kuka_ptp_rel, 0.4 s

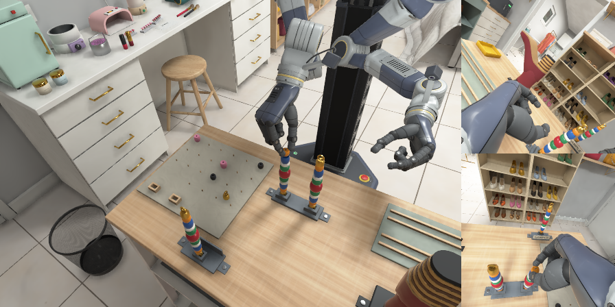R joints -48 42 22 88 -31 -86 49, 562 44 188, 16 34 -93, 91 -42 0, 3, tips 15 32 125, 16 58 127, 7 44 66, -10 42 59, -22 41 53. L joints 90 -35 -42 118 58 -54 0, 473 235 174, 78 -60 -18, -61 -79 0, 21, tips 16 -21 125, 15 -72 125, 7 -44 74, -10 -40 66, -22 -39 60. Torso joints 556. Base. Camera 992 237 652, -55 -45 -71, -55 83 -9

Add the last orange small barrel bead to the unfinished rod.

R: PTP_REL {A1 0.00, A2 -0.46, A3 0.07, A4 -0.09, A5 0.16, A6 0.49, A7 0.19}
R: GRIP(0.0)
R: SET_thumb({thumb_x 0.1, thumb_y -2.2, thumb_z 0.2})
R: SET_index({index_x -0.1, index_y 1.5, index_z 0.8})
R: SET_middle({middle_x 0.0, middle_y 0.0, middle_z 1.2})
R: SET_ring({ring_x 0.2, ring_y -0.1, ring_z 1.1})
R: SET_little({little_x -0.2, little_y -0.1, little_z 1.3})
L: GRIP(21.5)
